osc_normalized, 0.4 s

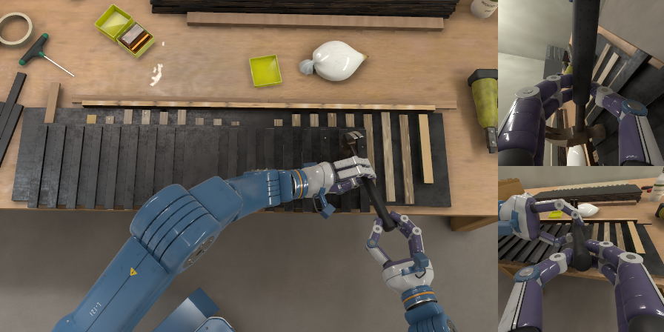R 680 16 127, 50 81 -32, 84 -54 -6, 12, tips 0 -16 144, 12 13 146, -12 13 146. L 728 114 105, 80 -52 -29, -36 -3 -93, 16, tips 0 18 145, 12 -15 146, -12 -14 146. Camera 362 89 1136, 19 20 -96, 72 -70 0

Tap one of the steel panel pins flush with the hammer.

[0.000, 0.000, 0.000, 0.000, 0.000, 0.000, 1.00, 0.000, 0.000, 0.000, 0.000, 0.000, 0.000, 0.000, 0.000, 0.000, 0.001, 0.002, -0.009, 0.000, 0.000, 0.000, 0.73, 0.000, 0.169, 0.075, 0.000, -0.122, 0.044, 0.000, -0.123, 0.051]
